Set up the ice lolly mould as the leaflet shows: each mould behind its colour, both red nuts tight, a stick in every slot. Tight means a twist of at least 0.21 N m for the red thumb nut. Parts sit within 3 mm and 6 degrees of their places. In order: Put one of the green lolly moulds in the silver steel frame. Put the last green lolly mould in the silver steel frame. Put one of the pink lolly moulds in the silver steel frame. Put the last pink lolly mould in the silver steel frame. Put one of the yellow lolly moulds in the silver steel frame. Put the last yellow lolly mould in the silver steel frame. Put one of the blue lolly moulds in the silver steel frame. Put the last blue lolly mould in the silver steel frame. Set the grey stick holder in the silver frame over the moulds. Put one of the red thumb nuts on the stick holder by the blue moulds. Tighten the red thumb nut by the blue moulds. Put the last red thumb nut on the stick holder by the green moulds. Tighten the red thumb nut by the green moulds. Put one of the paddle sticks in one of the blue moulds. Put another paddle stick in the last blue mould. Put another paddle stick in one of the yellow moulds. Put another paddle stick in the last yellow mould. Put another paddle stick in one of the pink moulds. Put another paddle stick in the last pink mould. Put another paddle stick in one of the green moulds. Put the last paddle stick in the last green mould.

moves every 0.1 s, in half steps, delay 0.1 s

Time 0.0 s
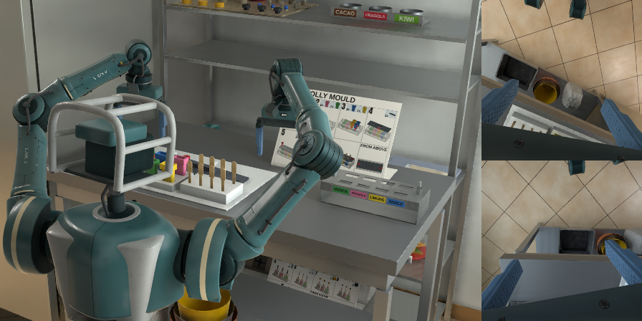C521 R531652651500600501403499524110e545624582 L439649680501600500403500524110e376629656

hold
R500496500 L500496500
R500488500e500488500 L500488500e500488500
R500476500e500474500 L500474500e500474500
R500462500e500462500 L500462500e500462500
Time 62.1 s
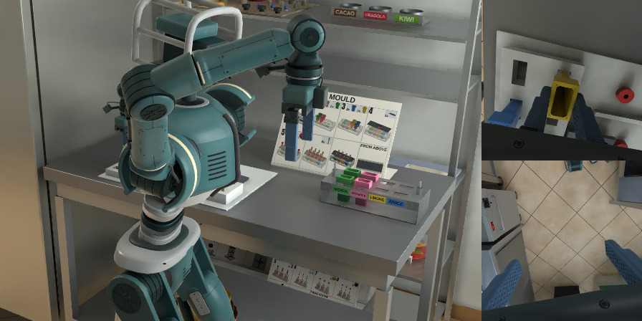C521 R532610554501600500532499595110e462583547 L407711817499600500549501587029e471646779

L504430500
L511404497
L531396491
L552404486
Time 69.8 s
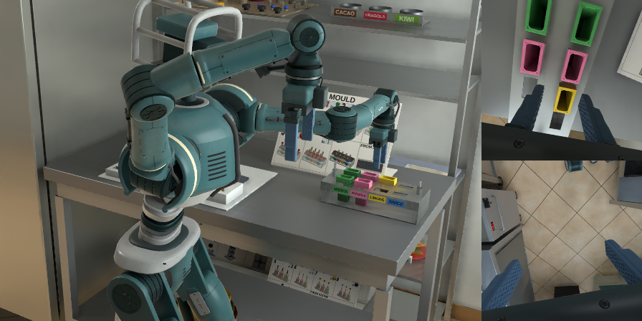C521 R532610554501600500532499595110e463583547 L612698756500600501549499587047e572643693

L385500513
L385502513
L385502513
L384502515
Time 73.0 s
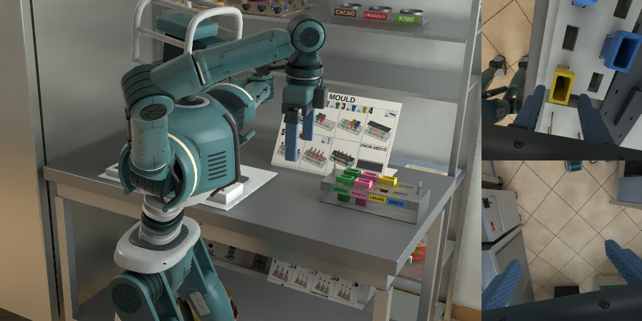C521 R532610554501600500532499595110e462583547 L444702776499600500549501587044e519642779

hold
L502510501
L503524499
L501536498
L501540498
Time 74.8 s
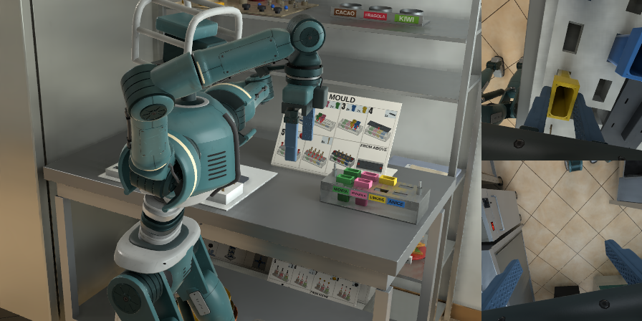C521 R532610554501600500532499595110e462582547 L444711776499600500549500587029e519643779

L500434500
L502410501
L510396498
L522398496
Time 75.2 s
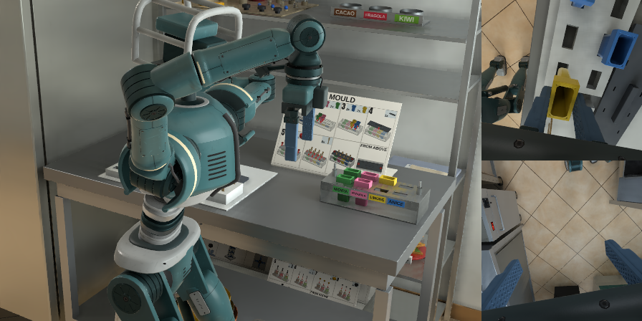C521 R532610554501600500532499595110e462582547 L445696776498600500549501587029e520642778

L553420489
L582448484
L603474479e589522453
L608492477
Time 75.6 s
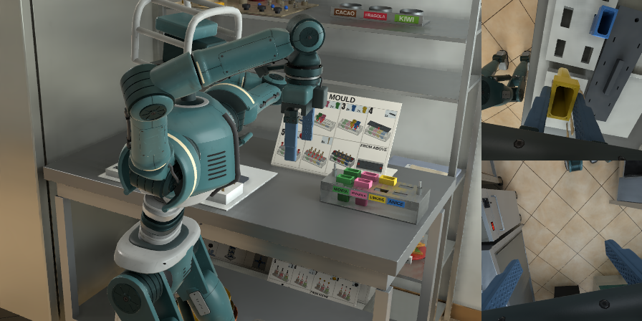C521 R532610554501600500532499595110e462582547 L457681773498600500549500587029e529642775

L611502476e604510425
L611502476e607484409
Re500502500 L611500476e605464392
L611500476e595458376
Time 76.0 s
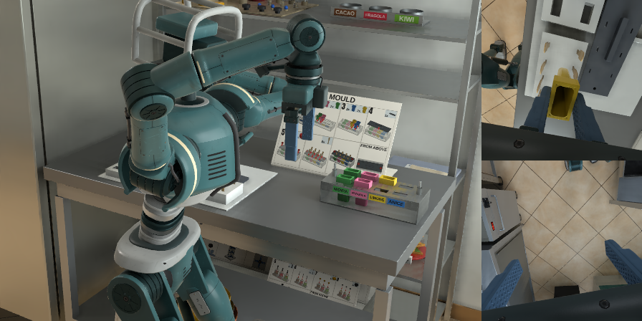C521 R532611554501600500532499595110e462583547 L483681768498600500549500587029e556642753

L608498477e580458366
L611500476e564470358
L610500478e547490360
L609500475498500499500e531486361
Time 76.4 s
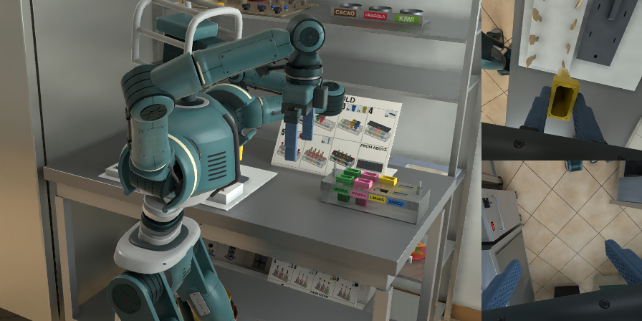C521 R532610554501600500532499595110e463583547 L504681764498600501548500587029e568637732

L608500477e519494366
L608498477e508504376
L608500477e495490383
L610500478e487486399
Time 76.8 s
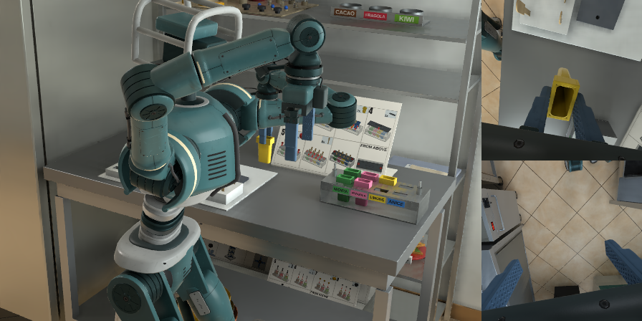C521 R532610554501600500532499595110e462582547 L526681759498600500548501587029e573636703

L610498478
L608498477
L608500477
L608500477
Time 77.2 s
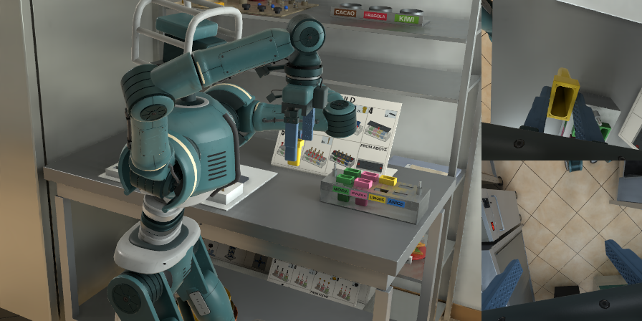C521 R532610554501600500532499595110e463583547 L552681754499600501548500587029e569637681

L608500477
L609500480
L609500480
L609500480
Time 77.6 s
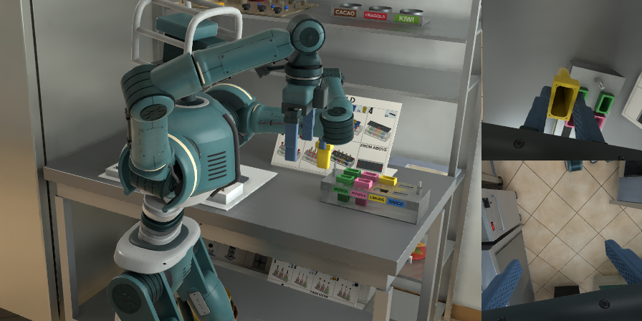C521 R532610554501600500532499595110e462583547 L572681749499600501548500587029e567639676

L609498480
L609498480
L608498479
L605500480
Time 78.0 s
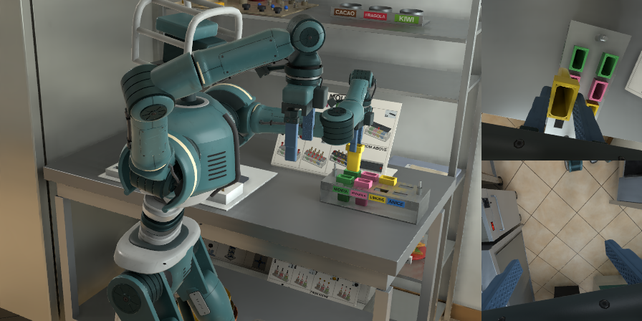C521 R532610554501600500532499595110e462583547 L595681744499600501549500587029e567639676

L591500484
L575502489
L547508495
L524512501
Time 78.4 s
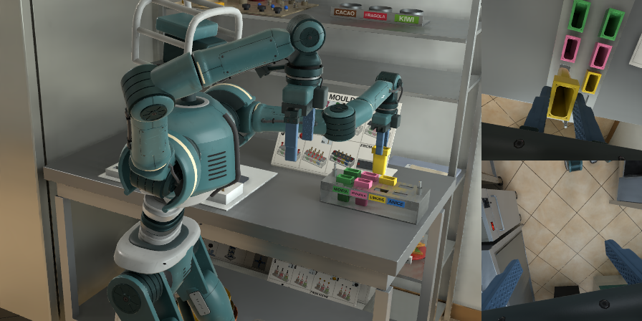C521 R532610554501600500532499595110e462583547 L613682740499600501549500587029e569638680

L507510504
hold
hold
L500500500
L500502500
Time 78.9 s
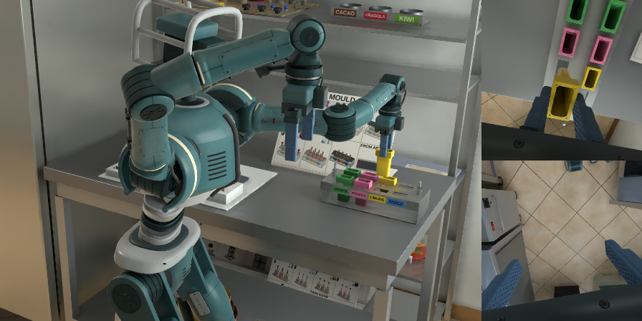C521 R532610554501600500532499595110e462583547 L615683741500600501548499587029e570639682

L500514500
L500528500
L500552500
L500572500
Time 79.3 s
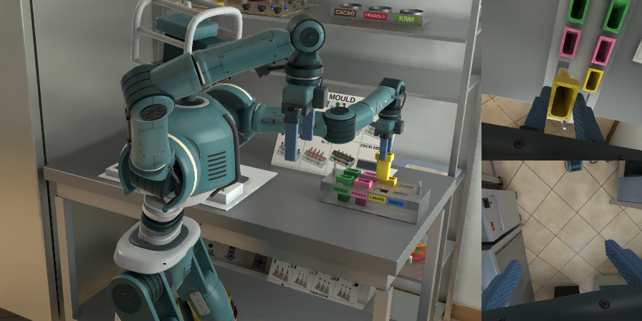C521 R532610554501600500532499595110e462583547 L615687741500600501548499587029e570640681

L500584500
L499582502
L500572500
L500558500
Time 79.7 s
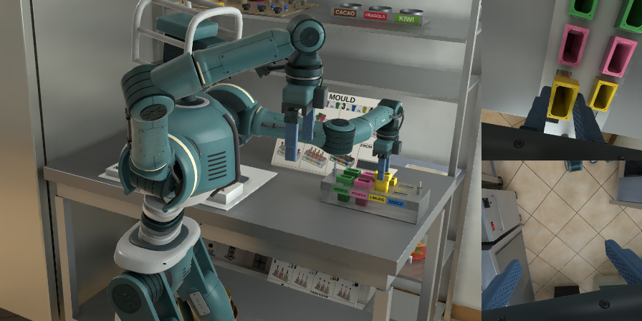C521 R532610554501600500532499595110e462583547 L615706741500600500549500587029e569650681

L500538500
L500522500
L502510501
L500506500500500500514
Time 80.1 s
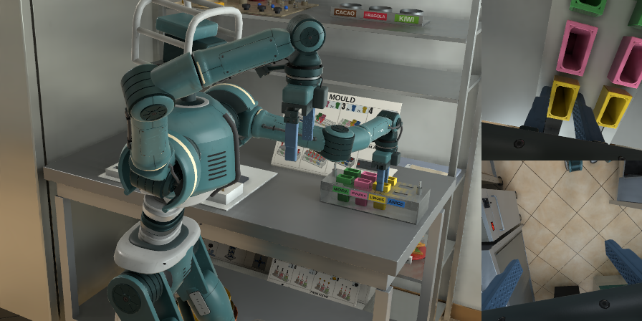C521 R532610554501600500532499595110e462583547 L615712741500600501548500587029e569653681

L499502502500500500513
hold
hold
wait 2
L501484498
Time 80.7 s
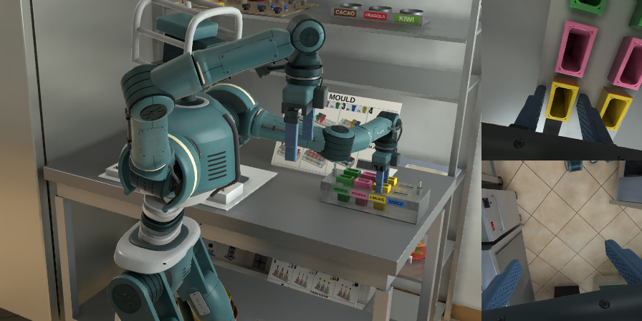C521 R532610554501600500532499595110e462583547 L615712741500600501548500587042e569653682

L498464499
L484438505
L465426511500500500505
L435444521
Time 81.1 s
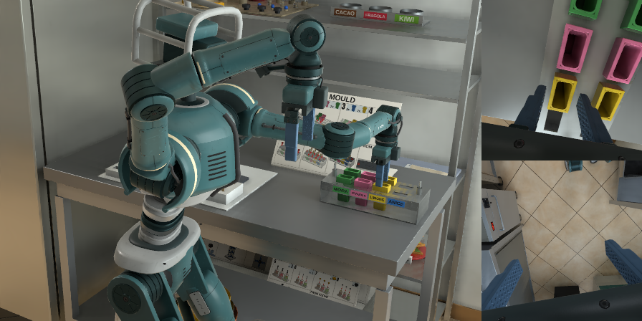C521 R532610554501600500532499595110e462583547 L614705741500600501549500587042e569650681

L409474528
L397492535499500502497
L394498536
L394502536
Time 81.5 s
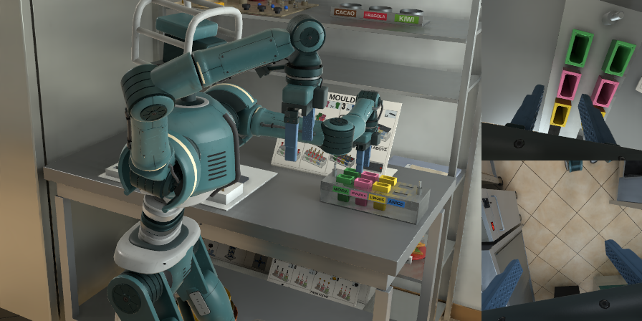C521 R532610554501600500532499595110e463583547 L597697747500600500548500587044e568647677

L392502535
L394502536
L393502537
L393502537
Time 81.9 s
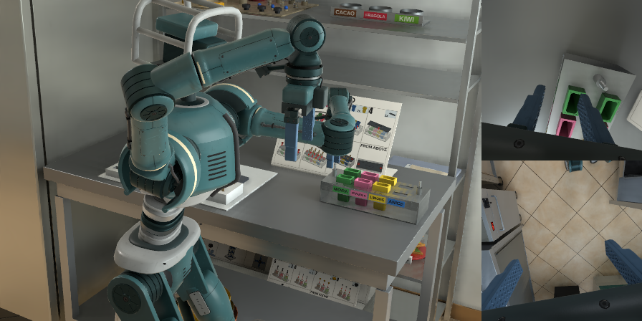C521 R532610554501600500532499595110e463583547 L575697754500600500549500587044e569648679

L394502536
L394500536
L395500534500500500500
L395500534
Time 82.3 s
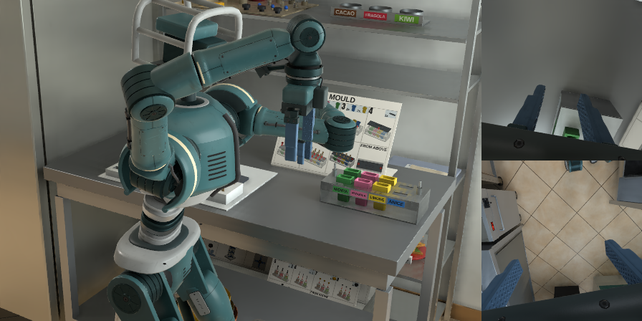C521 R532610554501600500532499595110e462583547 L552697762499600500549500587044e571649689

L394502536e507512587
L394502536
L394500536
L394500536
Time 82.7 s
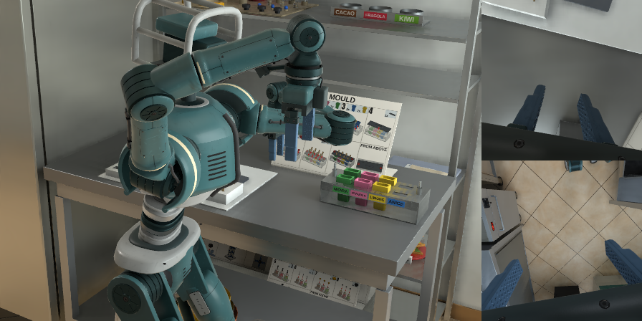C521 R532610554501600501532499595110e462583547 L530697769500600500549500587044e573650707

L393500537502500501500
L393500537
L394500536
L394500536e448500610
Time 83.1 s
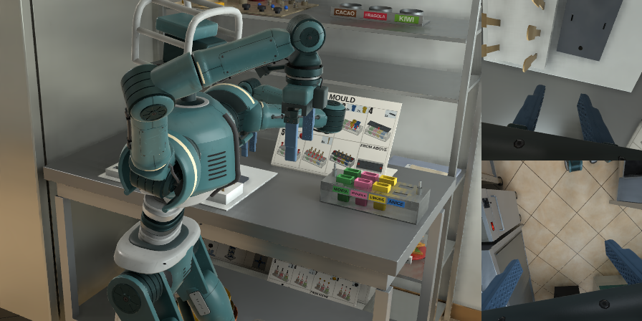C521 R532610554501600501532499595110e462583547 L508697776500600500548500587044e568649732

L394500536e436500607
L394500536e428494600
L394500536e421492592
L395502534
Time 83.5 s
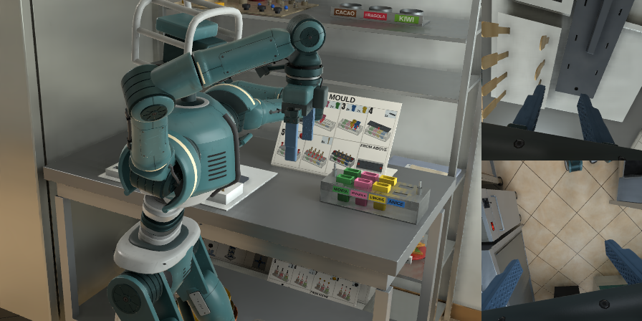C521 R532610554501600501532499595110e463583547 L485697784500600500549500587044e555648755

L394500536501500503500
L397500535
L396500537
L394500536
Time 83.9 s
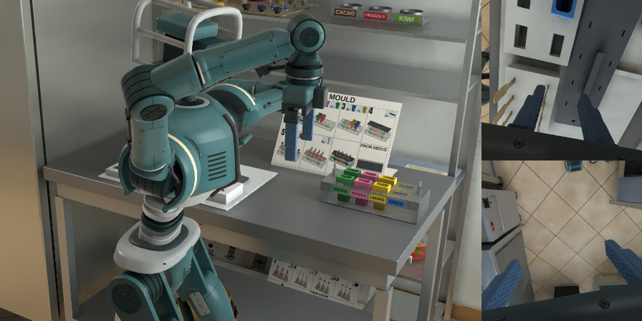C521 R532610554501600501532499595110e463583547 L461697792499600499549501587044e531644774

L399502534
L414508528
L433516522
L462520512
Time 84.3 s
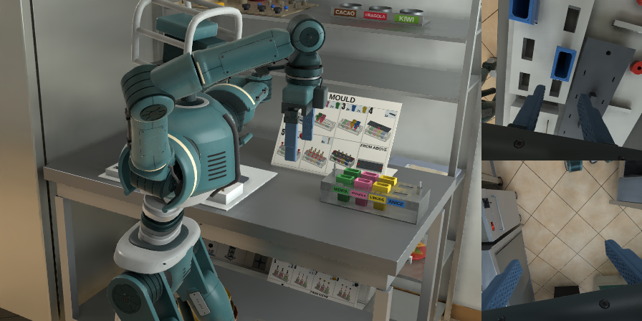C521 R532610554501600501532499595110e463583547 L443698798499600499549501587044e516642780

L486520506
L498514504
hold
hold
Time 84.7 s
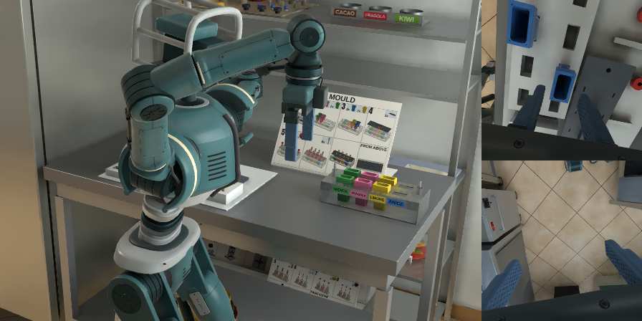C521 R532610554501600500532499595110e463583547 L437702800499600500549501587044e511642781

hold
L500512500
L500524500
L500538500
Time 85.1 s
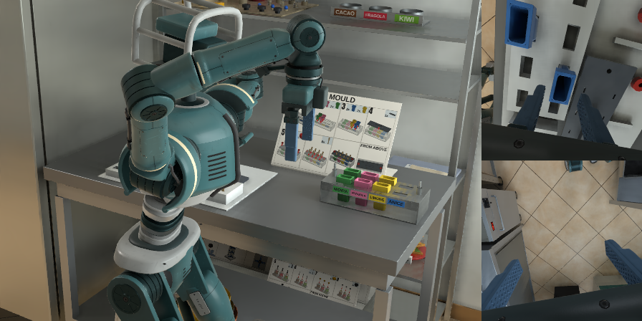C521 R532610554501600500532499595110e463583547 L437703800499600500549501587044e511642781

L500542500
L500536500
L500522500
hold
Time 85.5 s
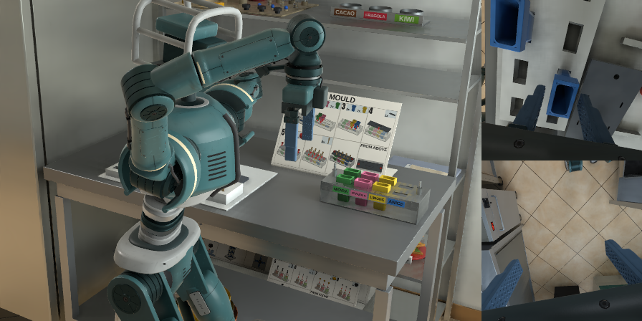C521 R532610554501600500532499595110e463583547 L437711800499600500549501587044e510643781

L500502500
hold
L500500500500500500479
hold
hold
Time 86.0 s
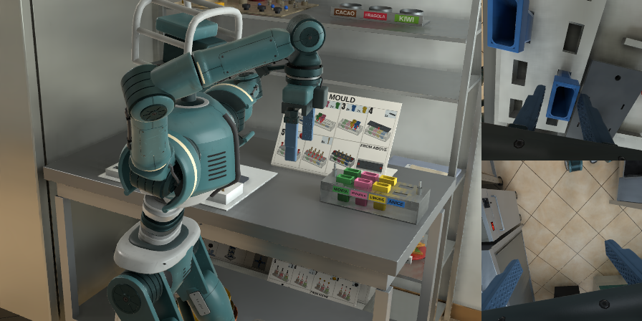C521 R532610554501600500532499595110e463583547 L437712800499600500549501587039e510643781

hold
hold
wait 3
L500484500
L500464500
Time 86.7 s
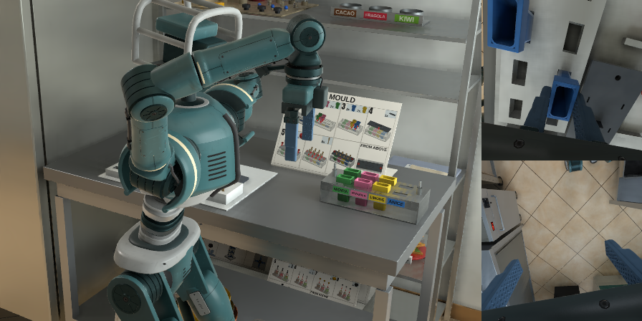C521 R532610554501600500532499595110e463583547 L437712800499600500549501587029e510643781

L503432499
L510408498
L528398494
L547406488
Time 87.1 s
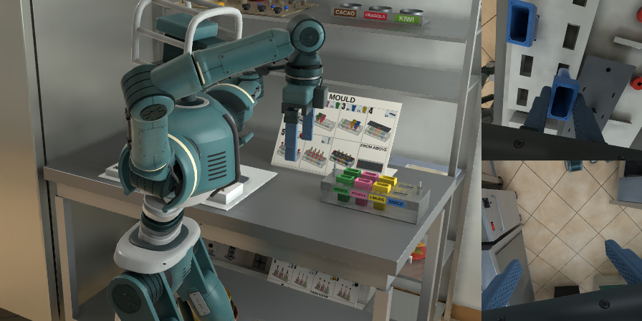C521 R532610554501600500532499595110e463583547 L438699799498600500549501587029e512642781

L571426480
L591448477
L603470474
L609488472e588530455
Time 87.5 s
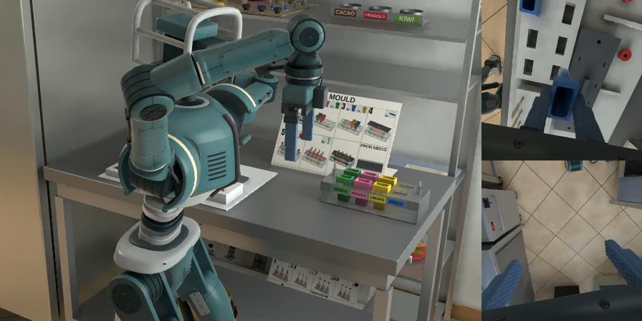C521 R532610554501600500532499595110e462583547 L452683796498600500549501587029e524643777

L612498470e588528446
L612502470e595510434
L612502470e593484424
L610502469e592464412
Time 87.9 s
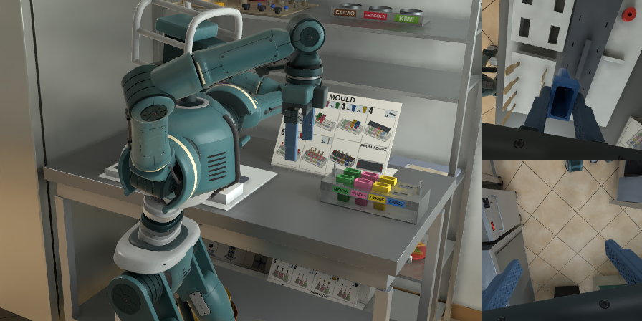C521 R532610554501600500532499595110e463583547 L475681790498600500548501587029e543648766

Re500500500 L610500469e587452401
L610498469e576444391
L609498471e566452385
L609498471
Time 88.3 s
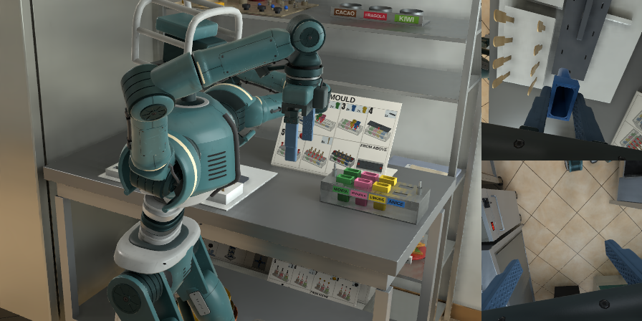C521 R532611554501600500532499595110e462583547 L498681784498600500549500587029e562639745

L609500471
L609500471
L611500472e520482396
L609500471e511480404
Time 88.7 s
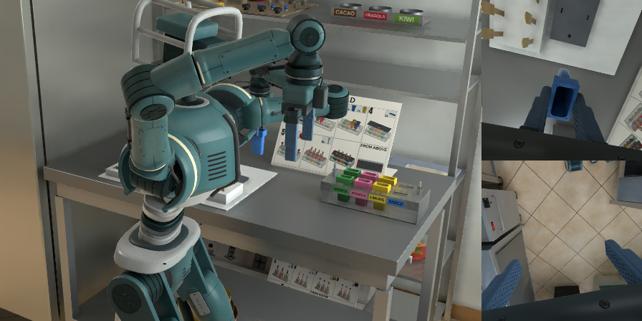C521 R532610554501600500532499595110e462583547 L521681778498600501548500588029e571637722

L609498471499500497500
L609500471
L609500471
L609500471
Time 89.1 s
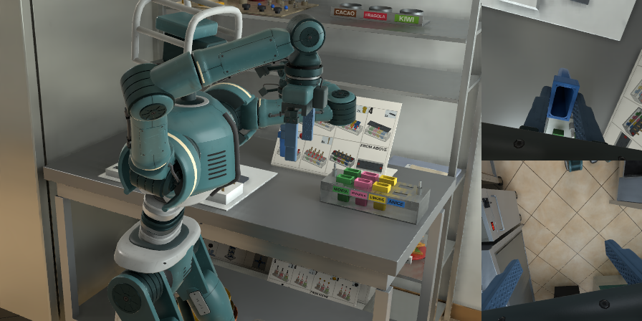C521 R532610554501600500532499595110e462582547 L544681772499600500548500587029e573635703

L609500471
L609500472
L609498471
L609498471
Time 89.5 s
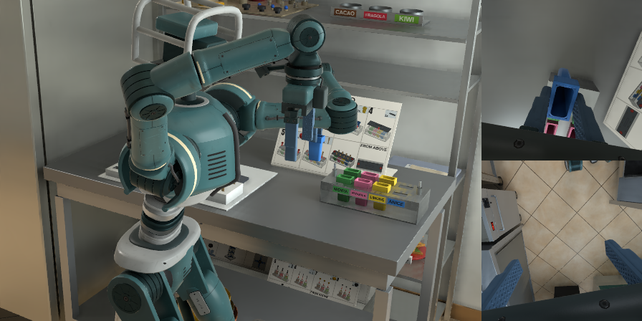C521 R532610554501600500532499595110e462582547 L570681765499600501548500587029e572637689

L609500472
L609500472
L609500472500500500500
L609498472
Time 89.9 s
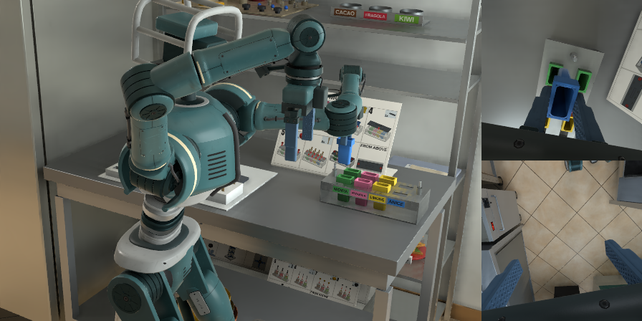C521 R532610554501600500532499595110e462582547 L590681759499600501549500587029e571637688

L609498472
L609498472
L609500472
L605500475
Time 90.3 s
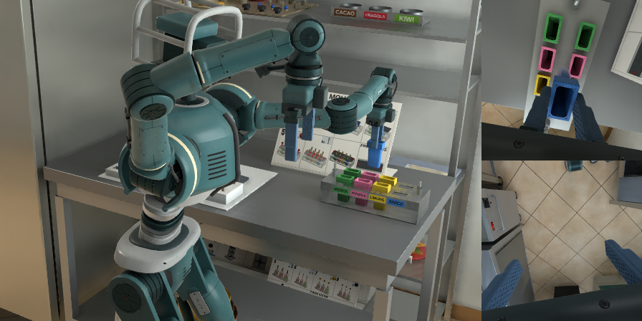C521 R532610554501600500532499595110e462582546 L616681752498600501549500587029e572636694

L593500480
L575500485
L549506492
L525512495
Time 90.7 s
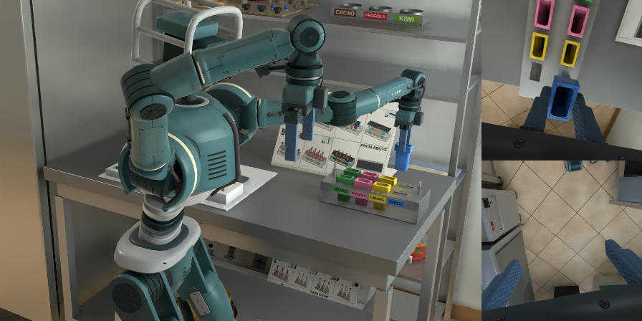C521 R532610554501600500532499595110e462582546 L633681748499600501549500587029e573635704

L509510500
hold
hold
hold
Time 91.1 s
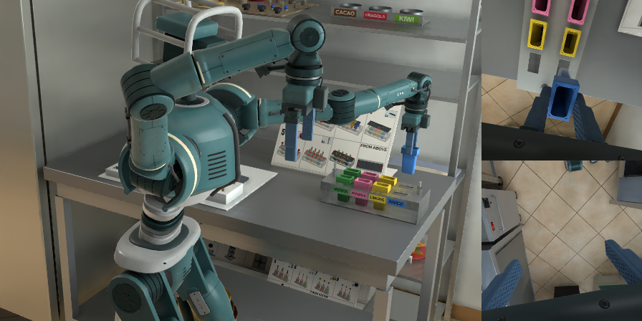C521 R532610554501600500532499595110e462582547 L636683747500600500549500587029e573636707

hold
L501512503
L501530503
L502556501
L500574500
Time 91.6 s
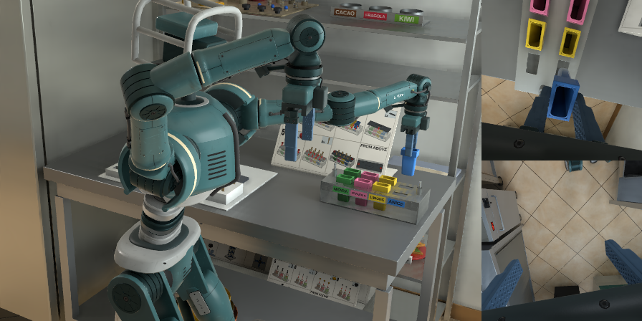C521 R532610554501600500532499595110e462582547 L636686747500600501549500587029e573637707

L500584500
L500582500
L500572500
L500558500
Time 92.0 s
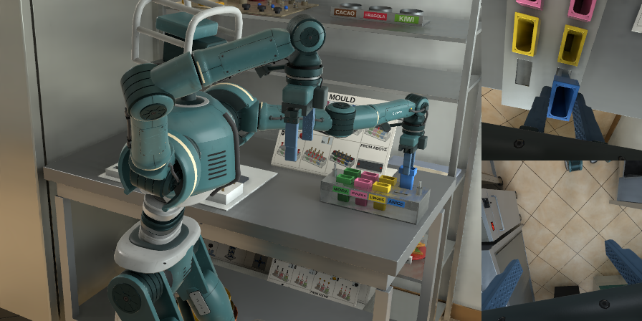C521 R532610554501600500532499595110e462582547 L636702747500600500549500587029e573645707

L500538500
L502522501
L502510501
L499506502500500500515
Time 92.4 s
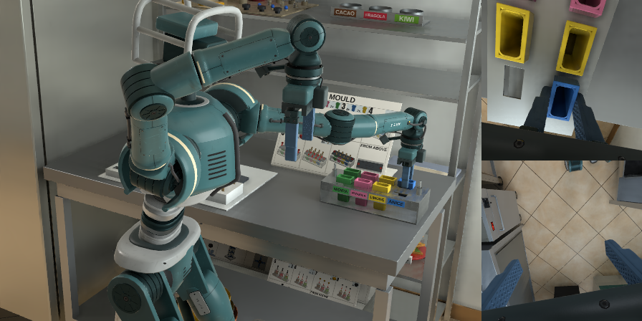C521 R532610554501600500532499595110e462582547 L636712747500600500549500587029e573650708

L499502502500500500513
hold
hold
hold
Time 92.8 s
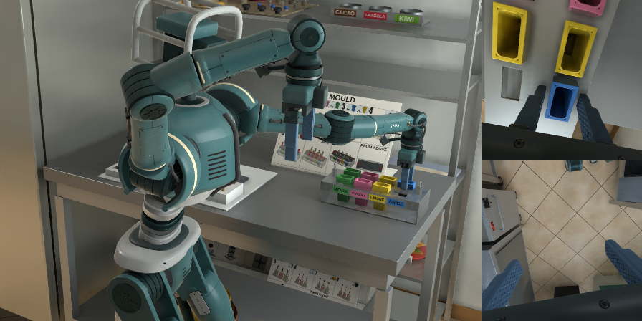C521 R532610554501600500532499595110e462582547 L636712748500600500549500587042e573650708

hold
hold
L501484498
L498464499
L483438503
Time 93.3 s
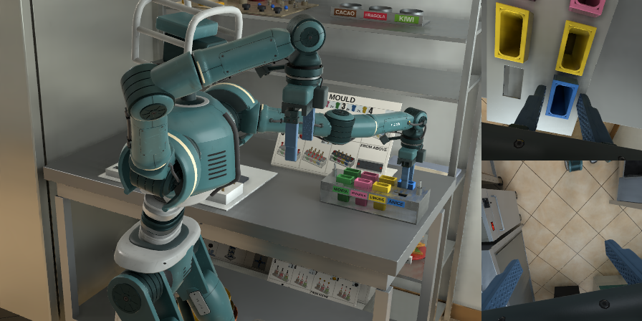C521 R532610554501600500532499595110e462582547 L636710747500600500549500587042e573650708

L461426509500500500505
L430444514
L403472518e493502427
L391492520502500501497e493512436
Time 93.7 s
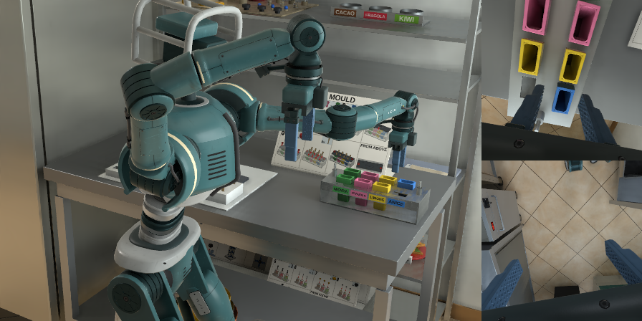C521 R532610554501600500532499595110e462582547 L626698750500600500549500587047e573644698

L387500523
L387502523
L387502523499500502500
L387502523
